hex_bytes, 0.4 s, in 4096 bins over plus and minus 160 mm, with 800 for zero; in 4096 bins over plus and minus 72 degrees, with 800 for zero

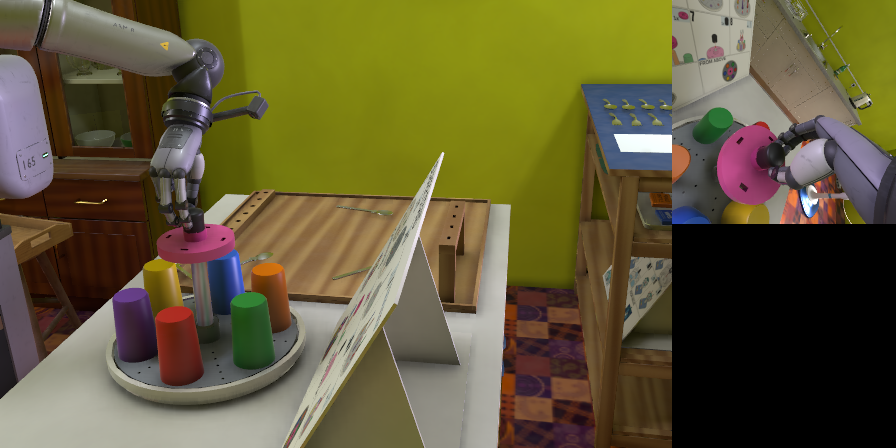R -207 334 898, -1 100 0, -28 -1 -96, 18, tips 6 23 104, 20 54 105, 5 53 104, -9 36 47. Base. Camera 1336, -2 37 93, 100 4 0

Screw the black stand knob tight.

7E78248168067F7529EFC800800800800800800800800800800800800800803801
